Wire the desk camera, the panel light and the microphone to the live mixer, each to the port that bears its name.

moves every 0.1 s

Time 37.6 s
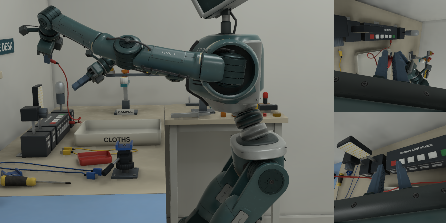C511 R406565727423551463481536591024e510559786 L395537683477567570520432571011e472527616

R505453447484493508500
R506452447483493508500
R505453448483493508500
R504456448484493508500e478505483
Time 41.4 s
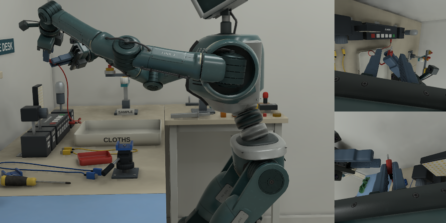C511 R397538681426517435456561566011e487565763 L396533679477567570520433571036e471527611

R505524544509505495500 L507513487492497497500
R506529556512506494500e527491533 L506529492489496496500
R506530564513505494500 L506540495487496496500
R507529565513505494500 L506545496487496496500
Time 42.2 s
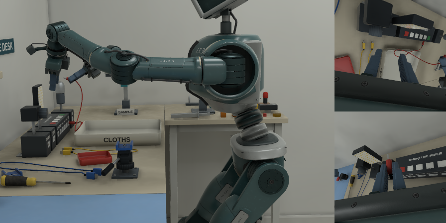C511 R403562731423548459477539589011e510558786 L402562672480589542504458591036e470538606

R508527567513506494500 L506546497487496496500e501517509
R508528567513506494500 L506546497488496496500
R508531565513506494500 L507545497488496496500
R507536561513506494500 L506544495488496496500
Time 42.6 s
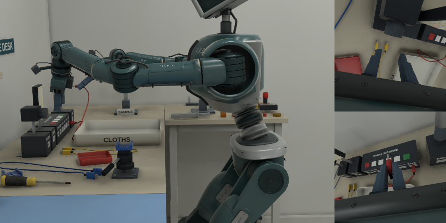C511 R406574759425561475487524596011e519554791 L404581670483596524497475597036e470545610

R507543555513506494500 L505539496488496496500
R506549551513506494500 L505536496489496496500
R503550545512505495500 L505532497489496496500
R498547535510504496500 L504529497490497497500
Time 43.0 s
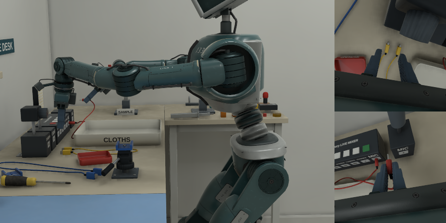C511 R408593780428569492496507600011e522555792 L407596669487599507491492599036e471548617

R490542521506503497500 L503521498493498498500
R484536510503502498500 L502513498496498498500
R484530503 L501506499498499499500
R487522501501500500500
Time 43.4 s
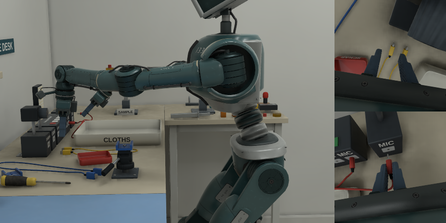C511 R403608786431572498499501600011e516561787 L407603668490599499488499599036e472549622

R492515500
R496509500
hold
hold
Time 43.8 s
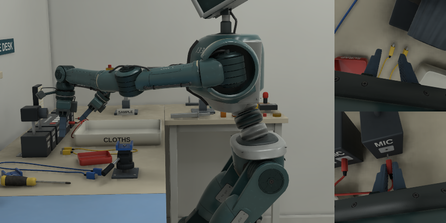C511 R401613786431572499499501600011e513564786 L407603668490599499488500599036e472549622

hold
R499500499
R497500499
R495500500
R493499500
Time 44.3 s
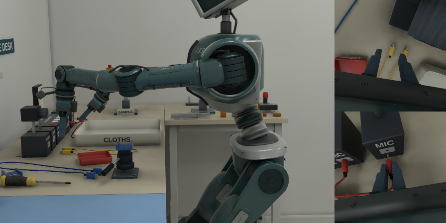C511 R400613786431572499499501600011e512564785 L407603668490599499488500599036e472549622

R492499500
R491499500
R490499500
R489498499
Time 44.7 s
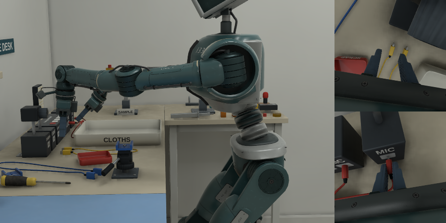C511 R397613786431572499499501600011e509565783 L408602668490599499488500599036e472549622

R488498499
R487497499
R487497500
hold
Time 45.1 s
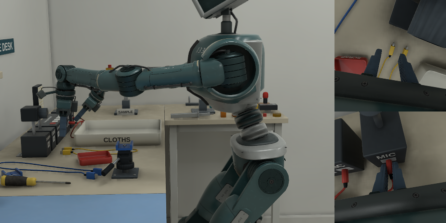C511 R395613786432573499498500600011e506565781 L408602668489599499488499599036e472549622

R491498500
R493498500
R498499500
R502501499
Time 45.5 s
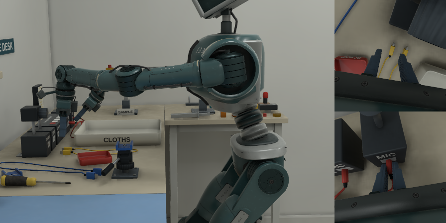C511 R395613786432573499498500600011e507565781 L408602668490599499488500599036e472549622

R502501499
hold
hold
R502500499500499500513 L500501500
